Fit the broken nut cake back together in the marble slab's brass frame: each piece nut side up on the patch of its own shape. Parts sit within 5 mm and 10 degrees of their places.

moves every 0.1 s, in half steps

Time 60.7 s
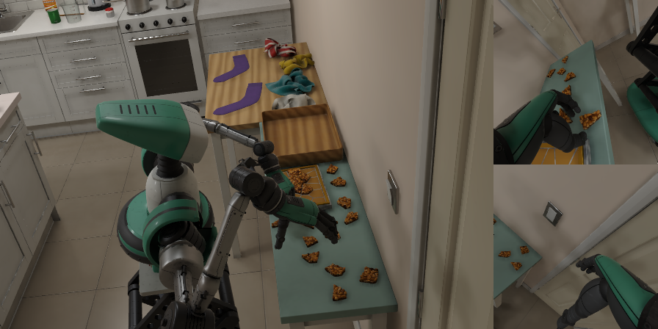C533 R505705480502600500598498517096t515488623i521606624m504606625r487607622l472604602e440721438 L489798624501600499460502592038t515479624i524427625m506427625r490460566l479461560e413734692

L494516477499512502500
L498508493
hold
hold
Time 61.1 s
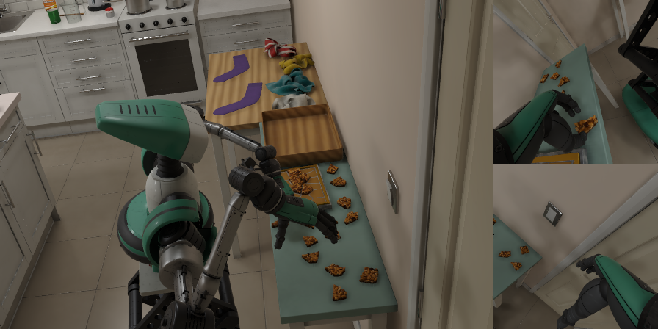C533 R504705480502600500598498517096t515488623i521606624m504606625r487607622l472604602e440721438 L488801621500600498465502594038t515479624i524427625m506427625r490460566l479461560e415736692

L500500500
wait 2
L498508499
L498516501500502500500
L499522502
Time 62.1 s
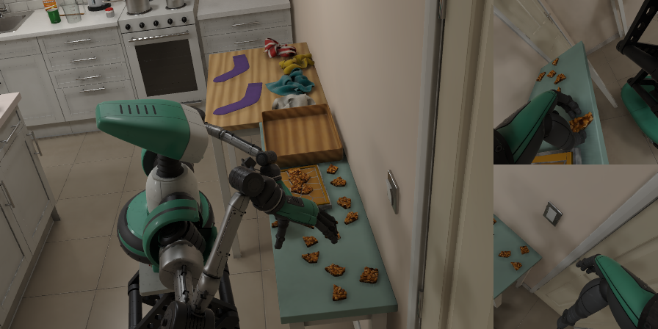C533 R504705480502600500598498517096t515488623i521606624m504606625r487607622l472604602e440721438 L488806621500600498466502594030t515475624i524431625m506431625r490460566l479461560e416738691

Lt500496500i500505500m500505500
Lt500496500i500505500m500505500
L500500500t500501500i500505500m500499500
Li500505500
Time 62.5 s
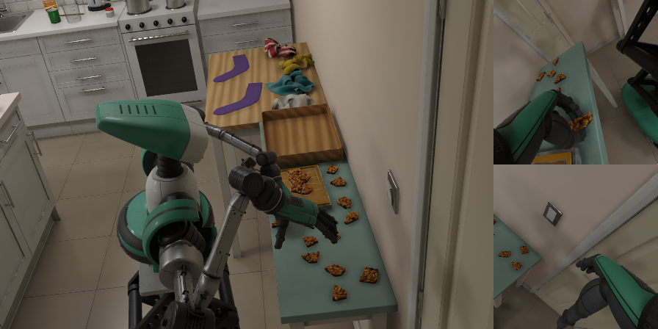C533 R504705480502600500598498517096t515488623i521606624m504606625r487607622l472604602e440721438 L488806621500600498466502594025t515474625i524436626m506433626r490460566l479461560e416738691

Lt500495499i499501500m500503499r500500499l500500499
Lt500493498r500500498l500500498
Lt500493499r500500497l500500497
L500496500i500501499r500500497
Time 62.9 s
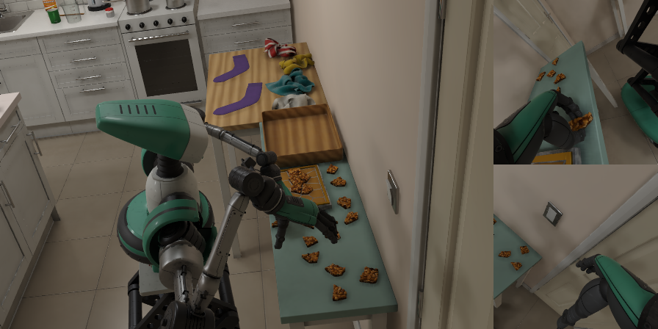C533 R504705480502600500598498517096t515488623i521606624m504606625r487607622l472604602e440721438 L488806621500600498466502594023t515473624i523436626m506433626r490460564l478461558e416738691

L500480500i500502499
L500460500t500496499m500503499r500499498l501500499
L501446502500496500500
L502444507500490500500
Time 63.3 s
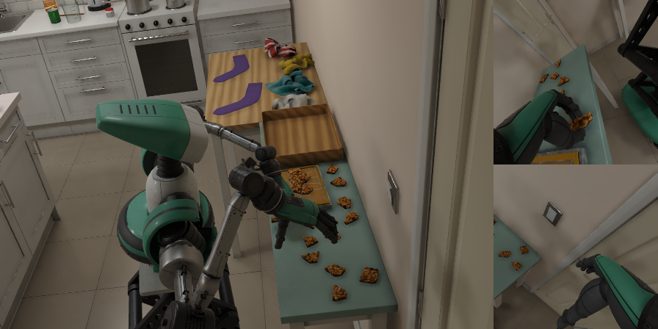C533 R504705480502600500598498517096t515488623i521606624m504606625r487607622l472604602e440721438 L488799621500600498465502594023t515473624i524436625m506434626r490459562l479461556e415736692

L507456519500478500500
L512474530500462500500
L517488542500448500500
L521496552500438500500
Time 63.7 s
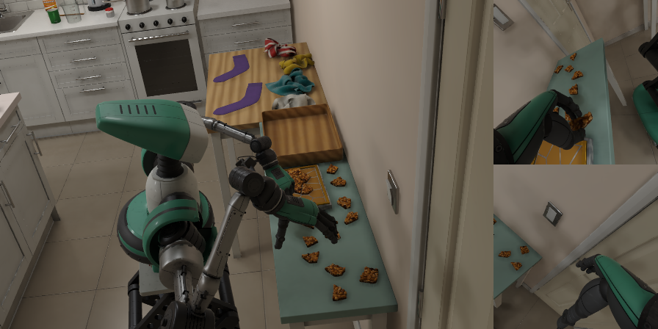C533 R504705480502600500598498517096t515488623i521606624m504606625r487607622l472604602e440721438 L491793627501600499442501582022t515472624i524436625m506434625r490459561l479461556e408731692

L522500554498434499500
L522500554498432499500
L522500554499432502500
L524500555499430502500
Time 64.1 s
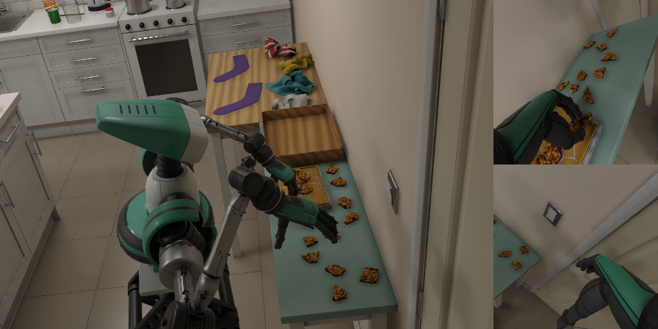C533 R504705480502600500598498517096t515488623i521606624m504606625r487607622l472604602e440721438 L496793639501600499411502545022t515472624i523436625m506434625r490459561l479461556e402727692

L524500555500430500500
L523500557500430500500
L523500557500430500500
L524500555502430501500
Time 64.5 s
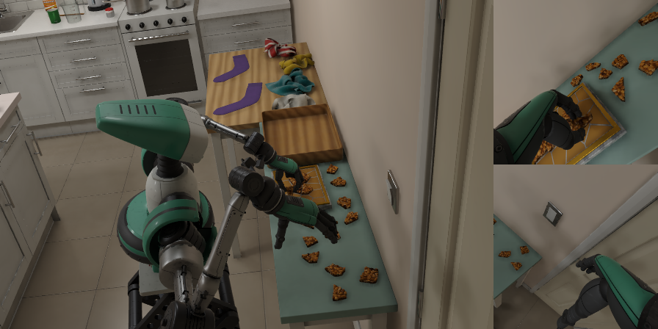C533 R504705480502600500598498517096t515488623i521606624m504606625r487607622l472604602e440721438 L501793651502600499400502496022t515472624i523436625m506434625r490459561l479461556e403728692

L524500555502432501500
L524500555499430502500
L524500555499430502500
L524500555499430502500e549522497
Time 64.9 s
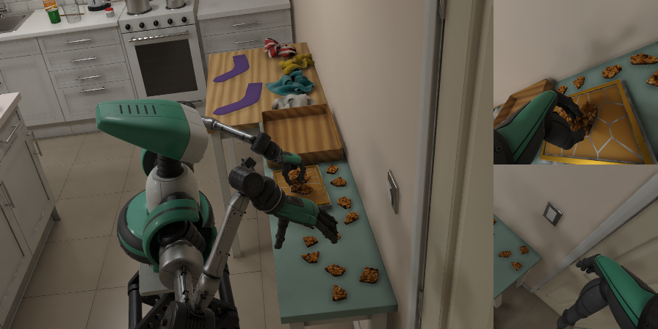C533 R504705480502600500598498517096t515488623i521606624m504606625r487607622l472604602e440721438 L506793662502600500414502449022t515472624i523436625m506434625r490459561l479461556e410732692

L523500557502430501500
L523500557502430501500
L522502554499432502500
L524500555499432502500
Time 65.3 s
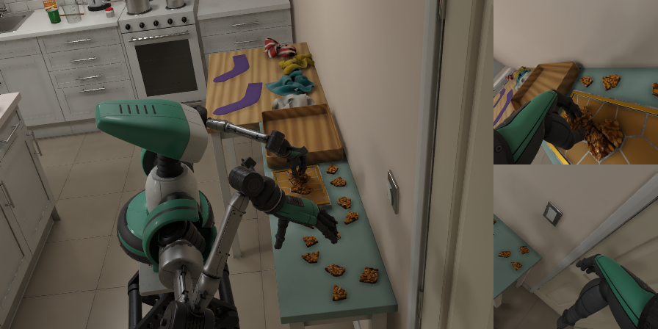C533 R504705480502600500598498517096t515488623i521606624m504606625r487607622l472604602e439721438 L510793673502600501444502417022t515472624i523436625m506434625r490459561l479461556e421737691

L524500555501432502500
L524502555501432502500
L523506552500434500500
L521510550500438500500e557514475
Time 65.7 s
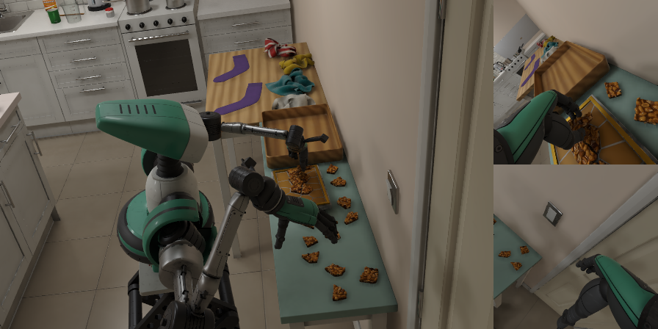C533 R504705480502600500598498517096t515488623i521606624m504606625r487607622l472604602e439721438 L515793686500600501496501400022t515472624i523437625m506434625r490459561l479461556e433742686

L518512540500448500500e550510477
L512510530500460500500
L507510519502476501500
L504504509502488501500
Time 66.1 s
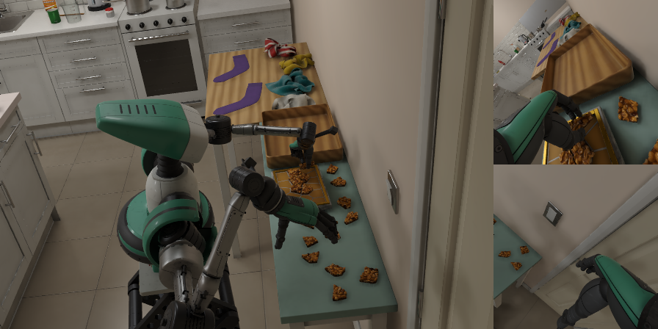C533 R505705480502600500598498517096t515488623i521606624m504606625r487607622l472604602e439721438 L518796692500600501526502404022t515472624i523437625m506434625r490459561l479461556e441744682

L501504502
hold
hold
hold
hold
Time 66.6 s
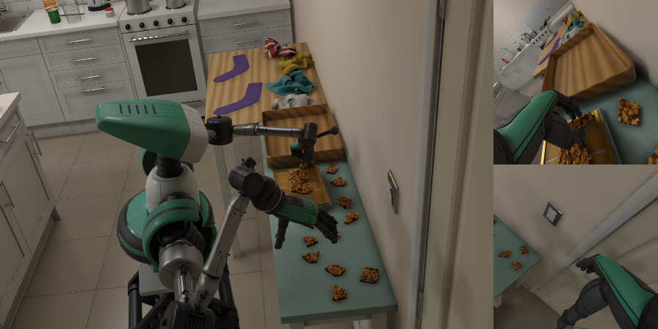C533 R504705480502600500598498517096t515488623i521606624m504606625r487607622l472604602e439721438 L519796693499600502528502404022t515472624i523437625m506434625r490459561l479461556e442744682

L500504500
L502508499
L502514499
L501514498
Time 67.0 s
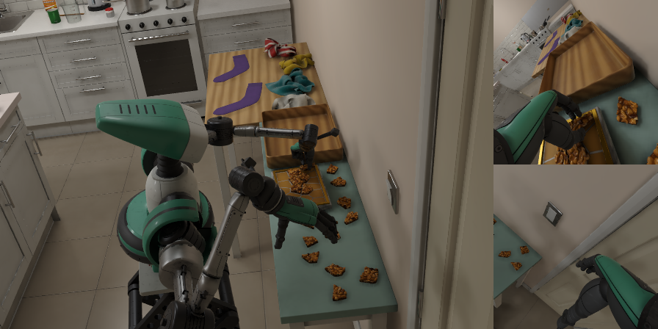C533 R504705480502600500598498517096t515488623i521606624m504606625r487607622l472604602e439721438 L519799693499600502528502404022t515472624i523437625m506434625r490459561l479461556e442745682

hold
L500502500t500498500i500501500
L500502500t500499500m500501500
L498504499t500501500i500499500m500499500
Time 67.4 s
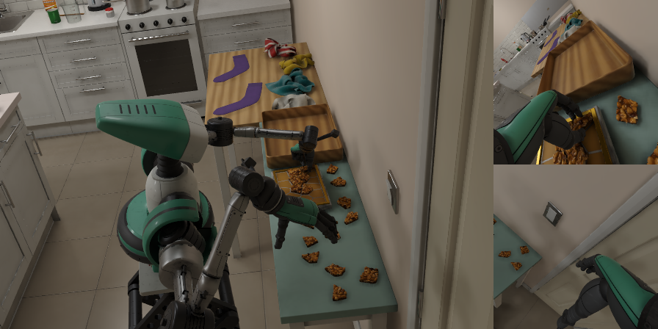C533 R504705480502600500598498517096t515488623i521606624m504606625r487607622l472604602e439721438 L519800692499600502528502404023t515473625i524437625m506434625r490459561l479461556e442746681

Lt500501500i500498500m500498500
Lt500502500i500497500m500497500
Lt500503500i500497500m500497500
Lt500504500i500494500m500496500r500500501l500500501
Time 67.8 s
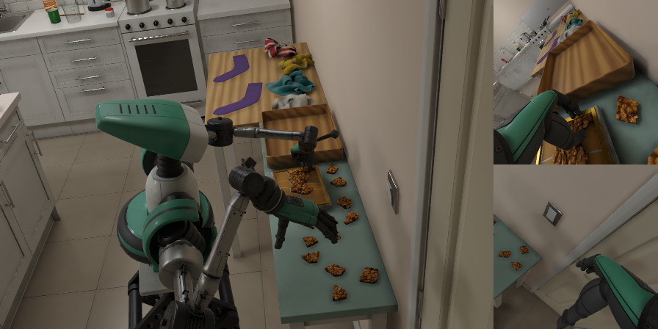C533 R504705480502600500598498517096t515488623i521606624m504606625r487607622l472604602e439721438 L519800692499600502528502404028t515475625i524433625m507431626r490459561l479461556e442746681

Lr500500502l500500502
Lr500501503
Lr500500502l500500502
Lr500500502
L500498500r500500502l500500501
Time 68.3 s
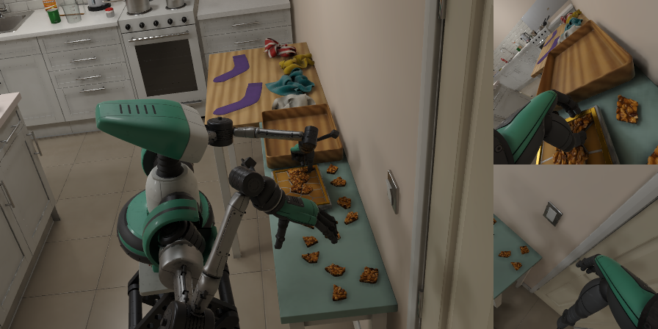C533 R504705480502600500598498517096t515488623i521606624m504606625r487607622l472604602e439721438 L519800692499600502528502404034t515478624i524429625m507428626r490459565l479461559e442746681

L500488500
L500478500500502500500
L501472496500506500500
L500472492500510500500t500502500i500497500m500498500
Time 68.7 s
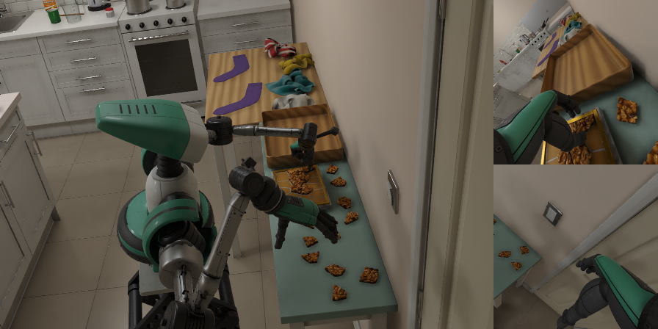C533 R504705480502600500598498517096t515488623i521606624m504606625r487607622l472604602e439721438 L519795692500600502525502403034t515478625i524429625m507428626r490460566l479461559e442745682

L502478478500524500500t500508500i500492500m500492500
L504486464500540500500t500511500i500489500m500490500
L507494448500556500500i500492500
L507498440500568500500e468486518
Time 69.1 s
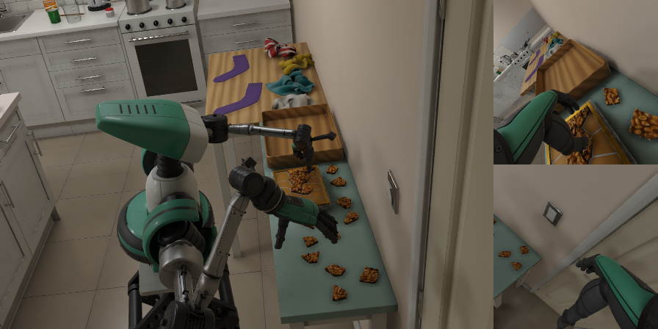C533 R504705480502600500598498517096t515488623i521606624m504606625r487607622l472604602e439721438 L520793683500600502493502400055t515488625i524418625m507418626r490460566l479461559e438743684

L508498436500574500500
L508498436500574500500
L509500434500574500500
L509500434498574499500
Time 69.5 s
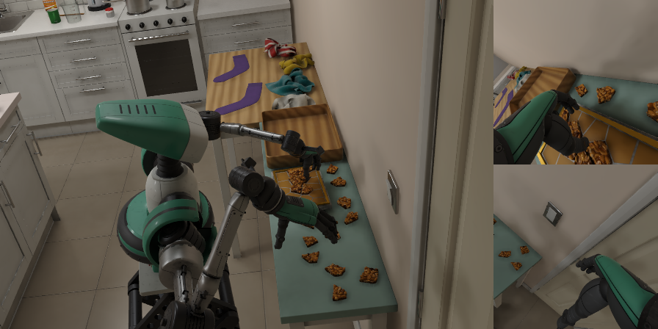C533 R504705480502600500598498517096t515488623i521606624m504606625r487607622l472604602e439721438 L522793670500600502443502418056t515489625i524418625m507418626r490460566l479461559e431741687

L509498434498574499500
L509498434499574498500
L509498434499574498500
L508498436500572500500e488490505
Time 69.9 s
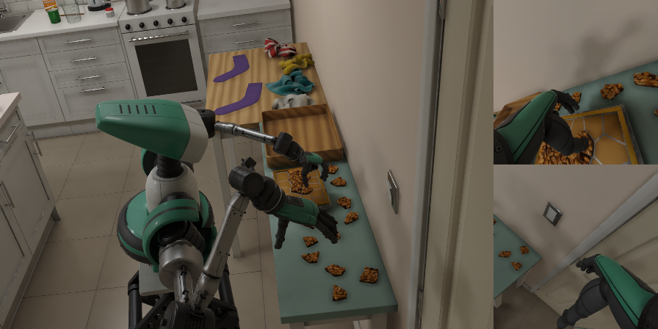C533 R504705480502600500598498517096t515488623i521606624m504606625r487607622l472604602e439721438 L523793658501600501412502453056t515489625i524418625m507418626r490460566l479461559e427740689

L508498436500574500500e495490503
L510498436498574499500e499492502
L510500436498574499500
L510498436499574498500
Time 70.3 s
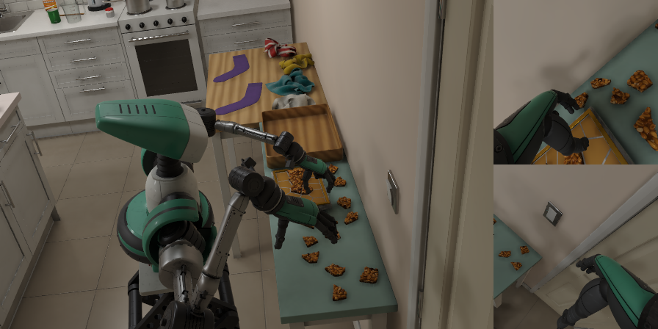C533 R504705480502600500598498517096t515488623i521606624m504606625r487607622l472604602e439721438 L525793642501600501401501512056t515489625i524418625m507418626r490460566l479461559e427738689

L510498436499572498500
L510498436498572499500
L510500434500574500500
L510500434500574500500
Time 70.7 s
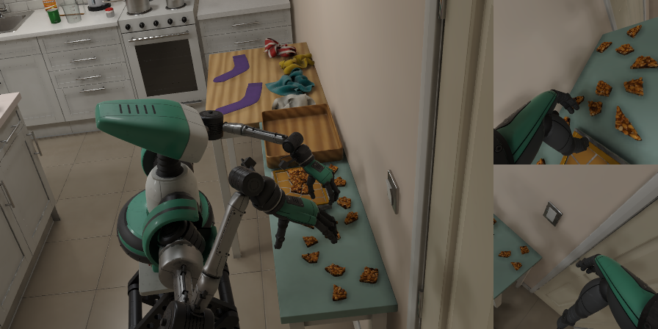C533 R504705480502600500598498517096t515488623i521606624m504606625r487607622l472604602e439721438 L527793630501600499417501555056t515489625i524418625m507418626r490460566l479461559e434740686

L510500436500574500500
L510500436501574498500
L510500434501576498500
L509504434500574500500e573512448
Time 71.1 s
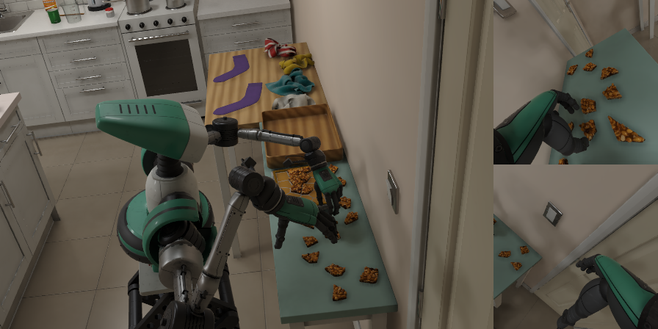C533 R504705480502600500598498517096t515488623i521606624m504606625r487607622l472604602e439721438 L529793614501600499464501593056t515489625i524418625m507418626r490460566l479461559e447745679

L507512438500572500500
L508520442501566498500
L508524450501556498500
L507526462500542500500
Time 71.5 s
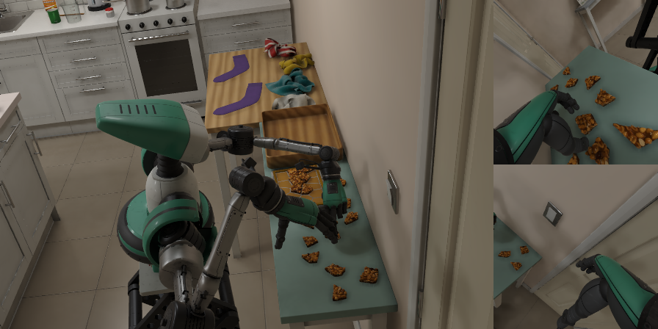C533 R505705480502600500598498517096t515488623i521606624m504606625r487607622l472604602e439721438 L531797603500600498508502600056t515489625i524418625m507418626r490460566l479461559e461747666

L502522480500526500500
L501516490500512500500
L501508498
hold
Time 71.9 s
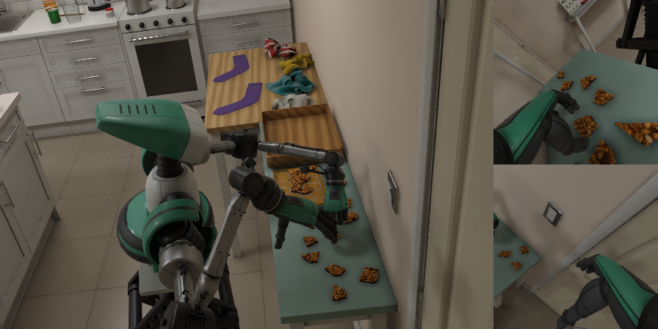C533 R504705480502600500598498517096t515488623i521606624m504606625r487607622l472604602e439721438 L531800601499600498516502599056t515489625i524418625m507418626r490460566l479461559e464749661

hold
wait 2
L500508500
L499516502
L498524501
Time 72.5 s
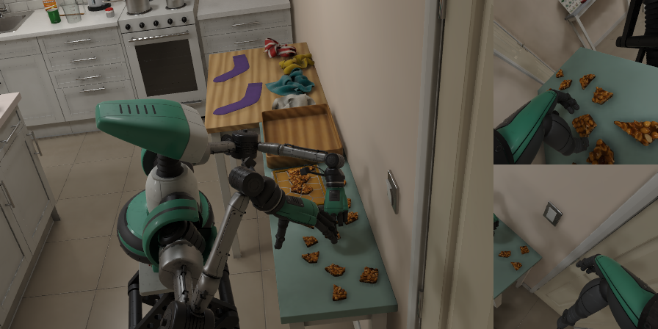C533 R504705480502600500598498517096t515488623i521606624m504606625r487607622l472604602e439721438 L531803601499600498516502599056t515489625i524418625m507418626r490460566l479461559e464750661

L498524501t500496500i500503500m500503500
L500520500t500494500i500505500m500505500
L502512501i500505500m500505500
L500506500t500495500i500505500m500506500
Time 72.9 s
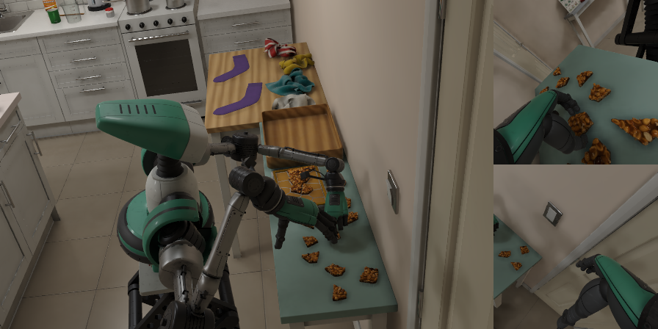C533 R504705480502600500598498517096t515488623i521606624m504606625r487607622l472604602e439721438 L531806601499600498516502599047t515484625i524422625m507422626r490460566l479461559e464751660

Lt500496500i500505500m500506500
Lt500496500i500505500m500506500
Lt500501500i500505500m500500499
Li500505500
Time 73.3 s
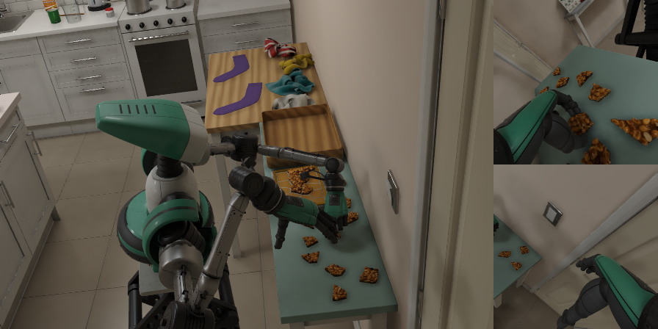C533 R504705480502600500598498517096t515488623i521606624m504606625r487607622l472604602e439721438 L531806601499600498516502599042t515483625i524428626m507425626r490460566l479461559e464751660

Li500505500
L500500500t500497500i500501500m500501500
Lt500494499m500502500r500500498l500500499
L500498500t501493499r500500497l500500498
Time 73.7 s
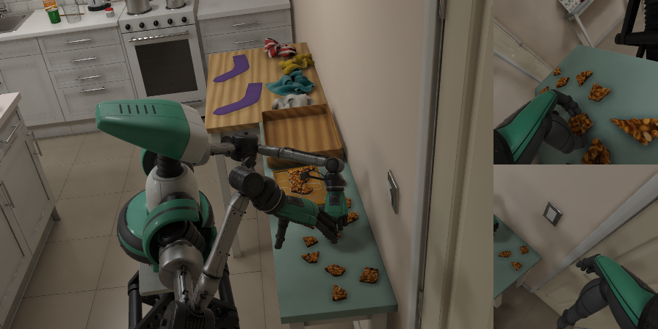C533 R504705480502600500598498517096t515488623i521606624m504606625r487607622l472604602e439721438 L531806601499600498516502599040t515483624i524429626m507425625r490460565l478461559e464751660

L500480500i500502499m500503500
L500458500r500500498l501500498e501478511
L496444505t500497499i500503499r499499498
L492442514t500497500
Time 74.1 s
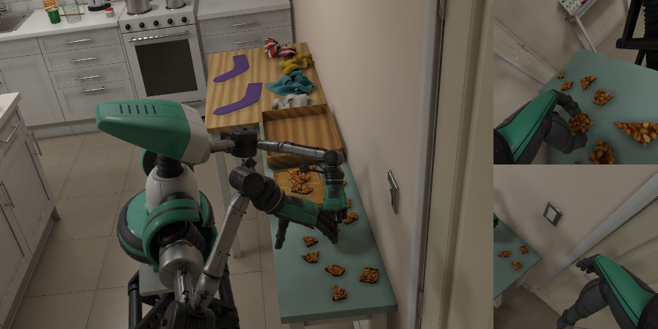C533 R505705480502600500598498517096t515488623i521606624m504606625r487607622l472604602e439721438 L531800601500600498516502599039t515482624i524430625m507426626r490459563l479461556e464748662

L481454538
L470472560
L457488585500498500500
L451496600e434488562
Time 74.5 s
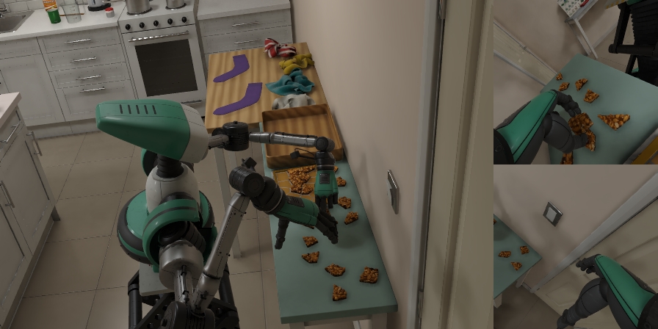C533 R505705480502600500598498517096t515488623i521606624m504606625r487607622l472604602e439721438 L525793613500600498515502599039t515482625i524430625m507426625r490459562l479461556e457746671

L446500609500498500500e429486561
L446500609e429486552
L446502609499498502500e429486546
L446500607e431482538
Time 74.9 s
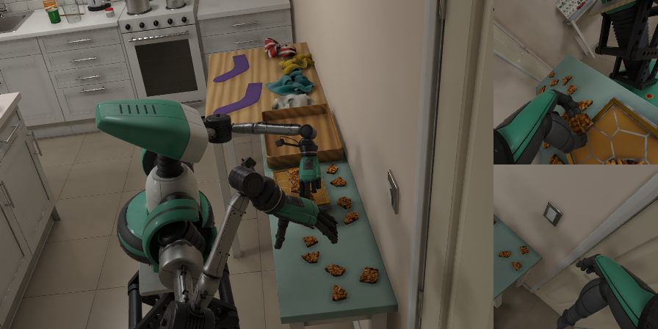C533 R504705480502600500598498517096t515488623i521606624m504606625r487607622l472604602e439721438 L512793639500600498514502599038t515482625i524430625m507427625r490459562l479461556e441743683

L446502609499498502500e432480533
L448500610502498501500t500496499
L447506605502498501500
L452508596
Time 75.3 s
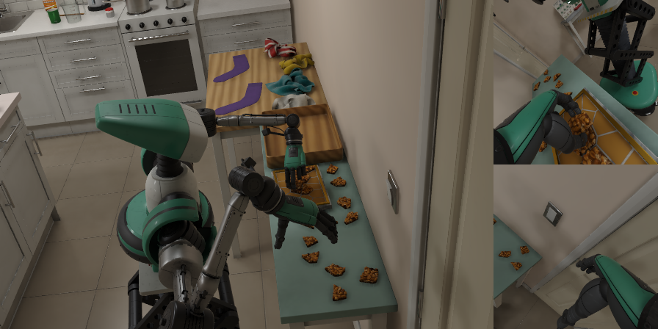C533 R504705480502600500598498517096t515488623i521606624m504606625r487607622l472604602e439721438 L501794661500600498512502599038t515481624i524430625m507427625r490459562l479461556e427739689

L460512580
L470512562499498502500
L481512538
L493508519
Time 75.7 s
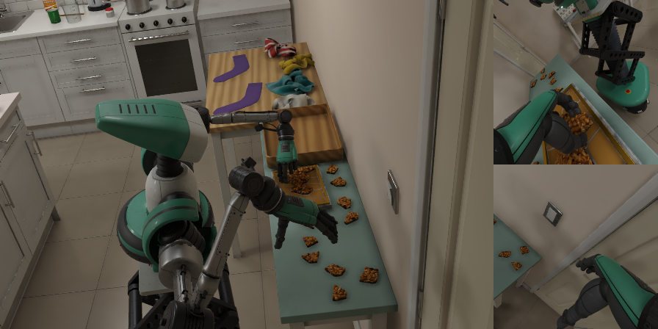C533 R504705480502600500598498517096t515488623i521606624m504606625r487607622l472604602e439721438 L496796673500600497511503599038t515481624i524430625m507427625r490459562l479461556e421737691

L498504506502500501500
hold
hold
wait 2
L500504500
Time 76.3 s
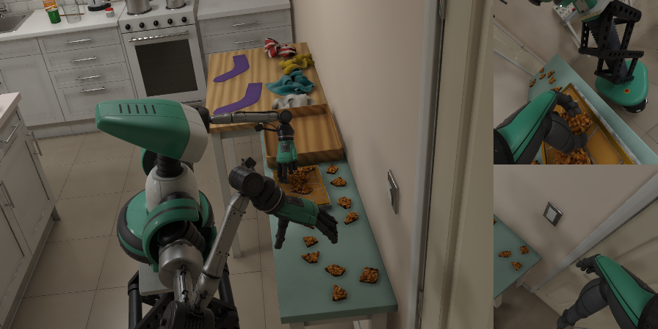C533 R504705480502600500598498517096t515488623i521606624m504606625r487607622l472604602e439721438 L496796673500600498511502599038t515481624i524430625m507427625r490459562l479461556e421737691

L499510502500498500500
L499514502
L500514500
L501514498
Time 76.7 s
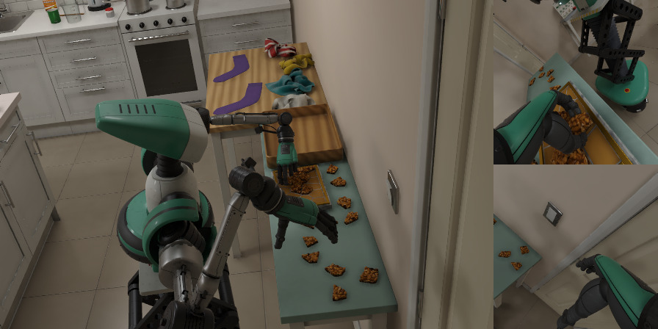C533 R504705480502600500598498517096t515488623i521606624m504606625r487607622l472604602e439721438 L496799673500600498510502599038t515481624i524430625m507427625r490459562l479461556e421738690

L501512498t500498500
L500508500t500499500i500501500m500501500
L500506500t500501500i500499500m500499500
Lt500501500i500498500m500498500
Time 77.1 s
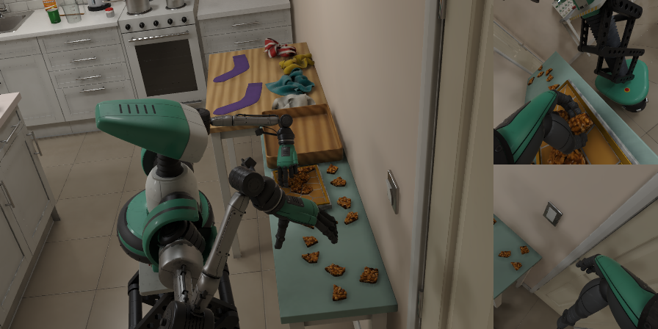C533 R504705480502600500598498517096t515488623i521606624m504606625r487607622l472604602e439721438 L496801673500600498510502599038t515482624i524430625m507427626r490459562l479461556e422739690

Lt500502500i500497500m500497500
Lt500503500i500497500m500497500
Lt500505500i500493500m500494500r500500501l500500501
Lt500504500i500493500r500500502l500500502
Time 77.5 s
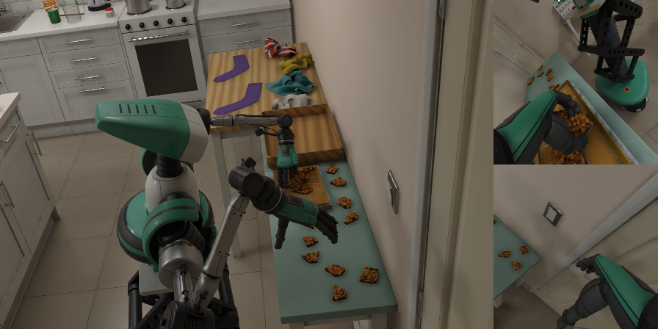C533 R504705480502600500598498517096t515488623i521606624m504606625r487607622l472604602e439721438 L496801673500600498510502599046t515485624i524426625m507422626r490459562l479461556e422739690

Lt500502500i500494500m500497500r500501503
Lr500500502l500500502
Lr500500502
L498498499r500500501
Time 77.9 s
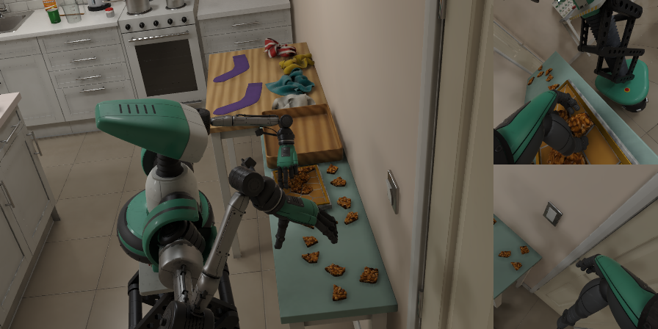C533 R504705480502600500598498517096t515488623i521606624m504606625r487607622l472604602e439721438 L496801673500600498510502599052t515487624i524420625m507419626r490459565l478461559e422739690

L498486499
L501474498
L502466494500502500500
L502466484500508500500
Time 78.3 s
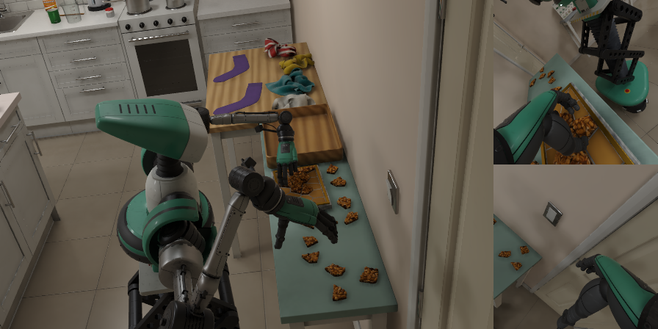C533 R504705480502600500598498517096t515488623i521606624m504606625r487607622l472604602e439721438 L496796672500600498512502599052t515487624i524420625m507419626r490459565l478461559e421738690

L509472461500516500500t500496500i499502500m500502499r500500499
L515484434500526500500t500498500r500500501e533504493
L521492406500536500500t500496500m500502500r500500499
L523496390500544500500t500500501r500500501
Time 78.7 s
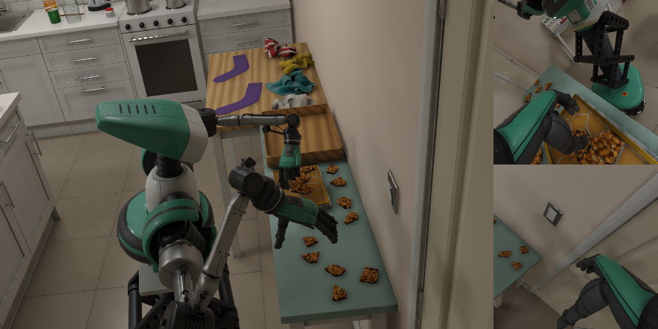C533 R504705480502600500598498517096t515488623i521606624m504606625r487607622l472604602e439721438 L498793660500600498528502596048t515484624i523422625m507421625r490459566l478461559e428739689

L525500382500548500500t500501500
L526500381500548500500t500501500
L526500381500548500500e587518452
L524500380500548500500e589512442
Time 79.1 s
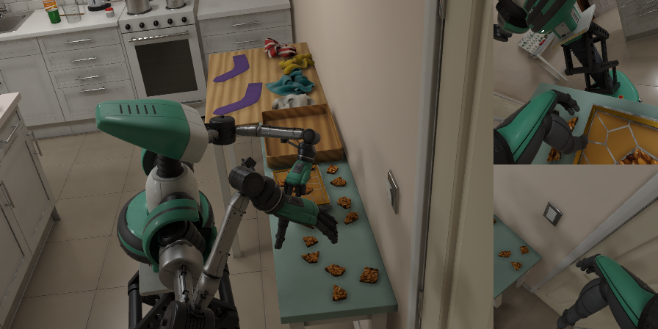C533 R504705480502600500598498517096t515488623i521606624m504606625r487607622l472604602e440721438 L504793632499600499563502578048t515485624i523422625m507422625r490459566l478461559e445744681

L526500381500546500500
L526504381498546499500
L525510384498546499500
L521518391500544500500
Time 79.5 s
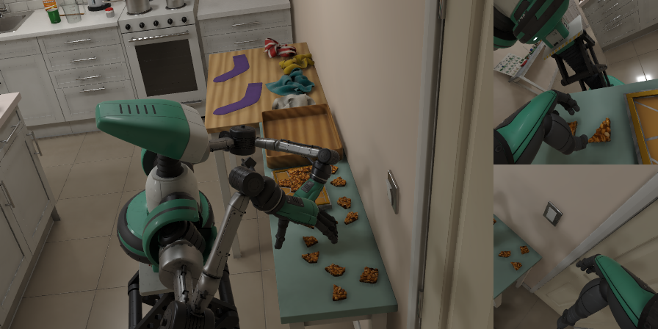C533 R504705480502600500598498517096t515488623i521606624m504606625r487607622l472604602e439721438 L509794610498600499583502556048t515485624i523422625m507422625r490459566l478461559e463747664

L517524411501534498500e554504420
L513526433501526498500e537502436
L509522461499516498500e522502459
L504516480498508499500
